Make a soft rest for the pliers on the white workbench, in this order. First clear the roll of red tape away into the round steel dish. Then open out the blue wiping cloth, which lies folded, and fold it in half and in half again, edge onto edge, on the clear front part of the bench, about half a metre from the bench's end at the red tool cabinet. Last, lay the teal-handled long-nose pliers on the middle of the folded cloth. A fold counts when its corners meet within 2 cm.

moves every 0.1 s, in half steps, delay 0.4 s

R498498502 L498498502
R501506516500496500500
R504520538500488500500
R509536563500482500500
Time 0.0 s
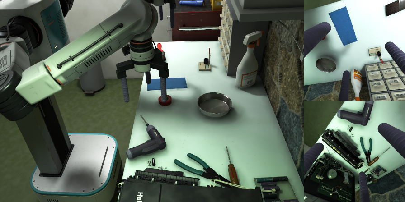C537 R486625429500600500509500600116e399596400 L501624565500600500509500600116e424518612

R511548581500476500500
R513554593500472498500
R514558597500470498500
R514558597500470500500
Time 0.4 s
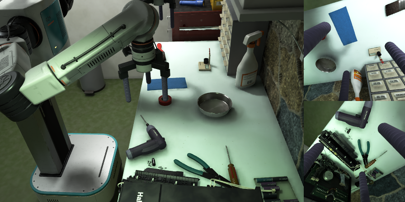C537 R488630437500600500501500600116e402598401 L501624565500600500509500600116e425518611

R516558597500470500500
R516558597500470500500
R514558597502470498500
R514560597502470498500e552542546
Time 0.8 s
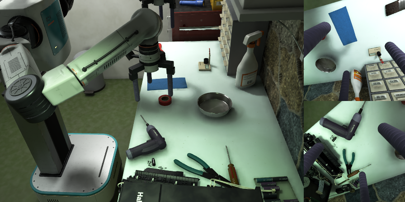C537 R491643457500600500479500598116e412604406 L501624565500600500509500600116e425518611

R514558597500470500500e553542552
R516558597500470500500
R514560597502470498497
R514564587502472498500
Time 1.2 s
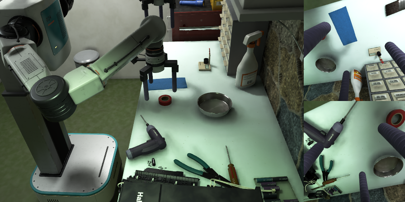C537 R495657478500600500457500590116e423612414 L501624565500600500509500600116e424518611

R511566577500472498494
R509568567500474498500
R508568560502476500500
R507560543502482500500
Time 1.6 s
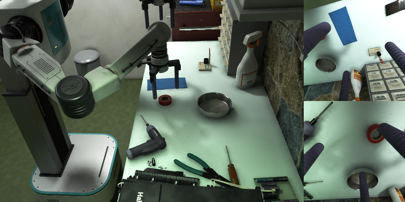C537 R499671499500600500438500578114e433619427 L501624566500600500509500600116e424518611

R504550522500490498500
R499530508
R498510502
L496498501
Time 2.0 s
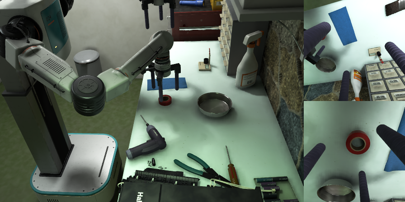C537 R501686512499600500425499566110e438626436 L501624566500600500509500600116e424518611

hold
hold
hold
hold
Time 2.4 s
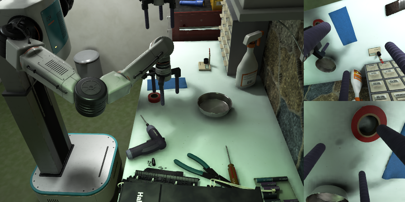C537 R501690513500600500424500565110e438629437 L501624566500600500509500600116e424518611

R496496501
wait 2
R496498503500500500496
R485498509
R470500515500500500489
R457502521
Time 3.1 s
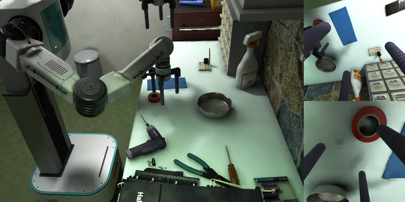C537 R501690513500600500424500565110e438628437 L501624566500600500509500600116e424518611

R451502524500500500497
R459502521
R470502515
R483500509
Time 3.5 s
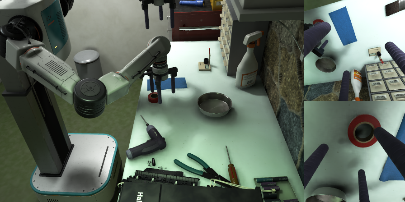C537 R495690516500600500424500565099e437630437 L501624566500600500509500600116e424518611

hold
hold
R498514498500500500488
R496528499500500500480
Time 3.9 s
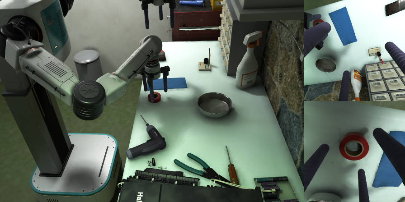C537 R489691519500600500424500565096e436631436 L501624566500600500509500600116e424518611

R496528499
R498518500
R498508500
hold
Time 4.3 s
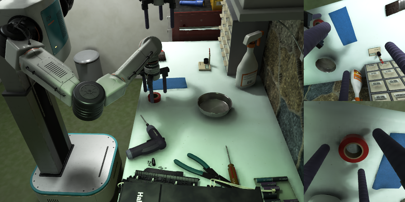C537 R489694519500600500424500565077e436633436 L501624566500600500509500600116e424518611

R498500500
hold
R498500500500500500492
R498496500
R498494500500500500490
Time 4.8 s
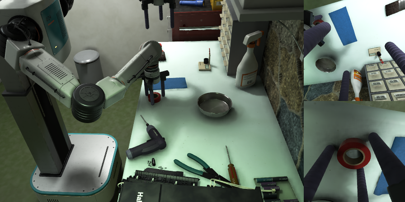C537 R489697519500600500424500565076e435634436 L501624566500600500509500600116e424518611

R498494500500500500482
hold
hold
R500494502
R500474502500500498492
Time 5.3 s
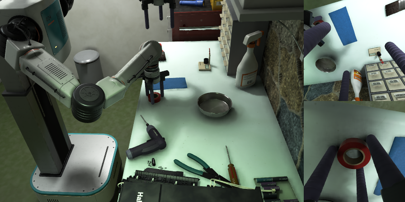C537 R489696519500600500424500565061e435634436 L501624566500600500509500600116e424518611

R500452500 L498502500
R511430494500502498500 L504524497500504500500
R529422489500504498500 L509552492500510500500
R555440479500504498500 L514578489500514500500
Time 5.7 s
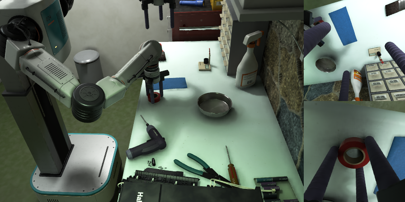C537 R489695519500600500424500565059e436633436 L501624566500600500509500600116e424518611

R578466469501502496500 L518592487500516498500
R587484465501502496500 L520598485500516498500
R591494464499504496500 L518600485500516498500e564558483
R589498465499504496500 L513598484500518498500
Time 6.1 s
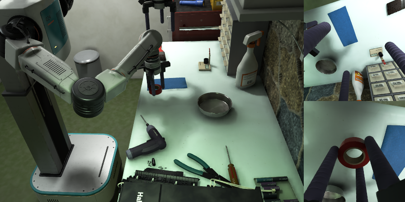C537 R493681517502600500425501566059e439624436 L503632564500600500514500599116e431522609

R589498465 L511596480498518498484
R589498465499502496500 L502588475498516498500
R591498464499502494500 L496580474500514498460
R587498465499502494500 L489570471500514498474
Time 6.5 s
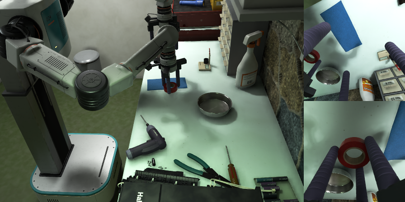C537 R513678509503600500427502568059e443621440 L507655561500600501527500596116e444533605

R584498468499502494500 L483560470500512500479
R574498471499502494500 L484546474500510500500
R563498475499502496500 L487534482500506498500
R557500478499502496500 L488524486500504498500
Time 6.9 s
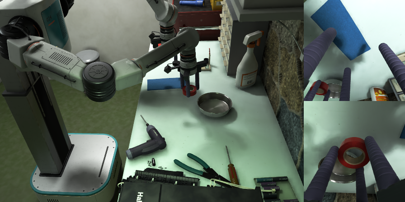C537 R534678501505600500428503569059e448617449 L508674555500600500538500592075e452543598

R542510485499502496500 L491512493
R527520489499502496500 L496502499498502500500
R511514494
R500504500
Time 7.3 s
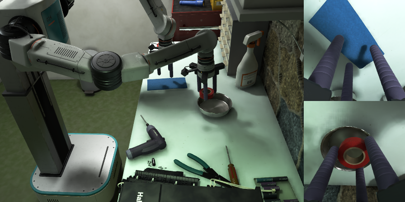C537 R550678495507600501429504570059e454614461 L505684550500600500544500590060e454548593

hold
R496498501
hold
hold
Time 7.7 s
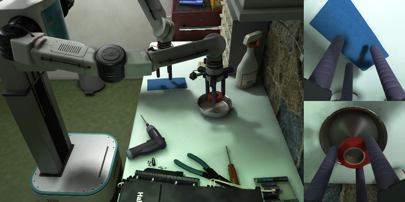C537 R556681493508600501430505571059e455614465 L504686549500600500545500589060e454548593

hold
hold
R494496503 L496496503
hold
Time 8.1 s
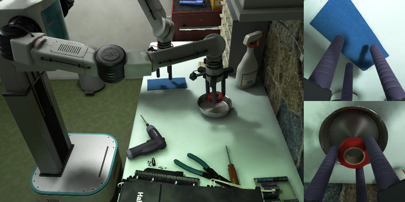C537 R556681493508600500430506571059e455614465 L504685549500600500545500589060e454548593

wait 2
R498514500
R498530498 L498502500
R496538499 L500520500
R496536499500500498500 L500536500e519534493
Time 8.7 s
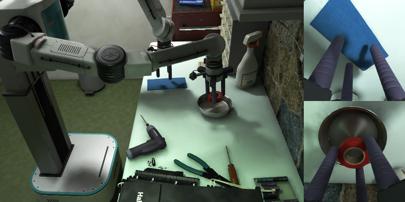C537 R555681493509600500430506571059e455614465 L504685549500600500545500589060e454548594

R498528500 L500540500e521536492
R498518500500500500514 L500534500500498498500e517532491
R496508501 L498526500e513528492
R494496501 L498520498500504500500e512524496
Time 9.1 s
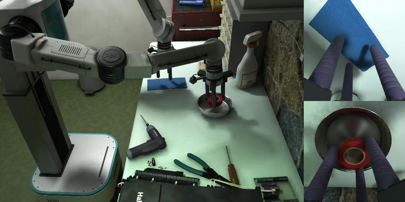C537 R555688493508600501430506571059e454618467 L504688549500600500545500589060e456551593

R492470501 L497510494500524500500e513522506
R490446500 L494504489500546500500e513522516
R479426497 L494504489500556500500e513524520
R467416495500498500500 L494504489500556500500e516524522
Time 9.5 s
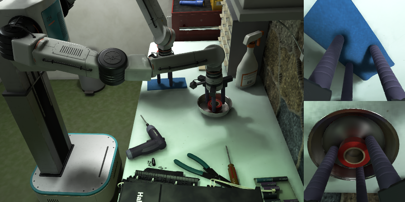C537 R556692493508600501430505571073e454619468 L505696549500600500545500589060e458555591

R450438490498496502500e482490442 L494504489500550500500e515524520
R433470489499494504500 L494504491498542500500e513522516
R423486488499492506500 L495504493498542500500e511522514
R414486484497492507500 L494504491500546500500e512526514
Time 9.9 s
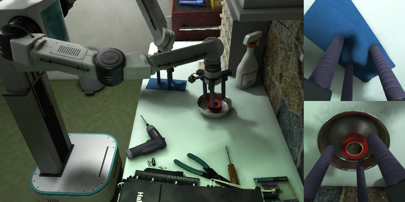C537 R553680492509600500430506571073e453614458 L504696547500600500572500570060e460558594

R406488483497492507497 L494504489500550500500
R400488482497490507497 L496504488500554500500
R395488481497490507500 L494504489500556500500
R396488483497490507500 L494504489500556500500
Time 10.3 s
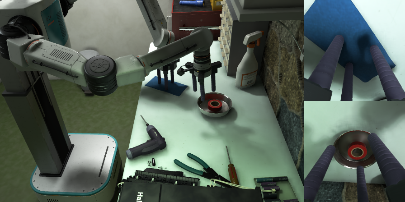C537 R538673489507600499426506567073e445615442 L504696545500600500591500542060e462560598

R402490484497492507500 L494504489498558500500
R423494488499494506500 L494504491500558502500
R448496492499494506500 L496504490500556500500e513534516
R473496496 L496504488500558500500
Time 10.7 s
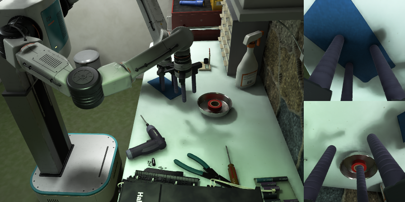C537 R517670485505600497421506562070e434614426 L503696542500600500600500503060e463564601

R490498504 L494502491500556500500
R499510516 L498490498500536500500
R501522530 L501474506
R503530544 L507464517502502500500
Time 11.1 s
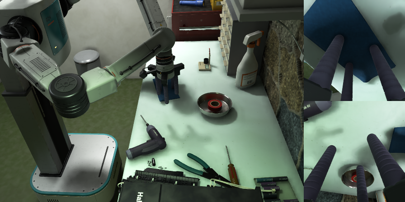C537 R502669482502600496418504558070e428613419 L503696539500600500592500461060e465569604

R503530552 L509462529502500500505
R503534566 L512470547502500500500
R505536580 L514480562502500498508e495494545
R506536586 L517488568502500498500e496500547
